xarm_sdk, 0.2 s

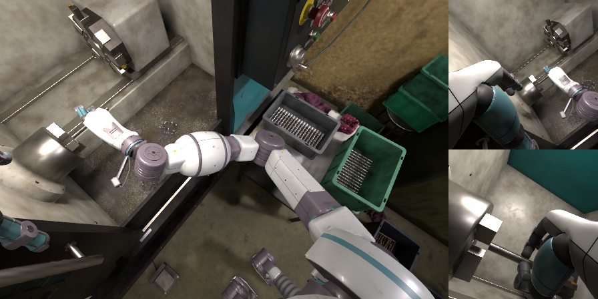R 878 37 368, 84 15 -51, 52 -1 85, 0, tips 25 43 134, 27 70 135, 8 56 79. L 585 139 646, 0 0 -100, -100 0 0, 119, tips 21 14 152, 30 -130 154, 6 -130 154. Camera 359 -36 927, 28 -26 -92, -68 -73 0
right.set_servo_cartesian([878.0, 37.0, 367.8, 121.0, -5.2, 97.0])
right.set_gripper_position(0)
right.move_thumb(25.3, 42.9, 133.9)
right.move_index(27.5, 70.4, 135.4)
right.move_middle(8.5, 55.8, 79.0)
left.set_servo_cartesian([584.9, 139.3, 645.9, 180.0, 0.0, -90.0])
left.set_gripper_position(850)
left.move_thumb(21.5, 13.7, 151.9)
left.move_index(29.9, -129.6, 153.6)
left.move_middle(5.8, -130.1, 154.5)

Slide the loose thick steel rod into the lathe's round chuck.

right.set_servo_cartesian([877.1, 43.1, 368.2, 121.1, -5.2, 97.1])
right.move_thumb(27.2, 51.9, 130.4)
right.move_index(29.0, 61.9, 130.7)
right.move_middle(8.5, 55.9, 79.0)
left.set_servo_cartesian([584.9, 139.6, 645.9, 180.0, 0.0, -89.9])
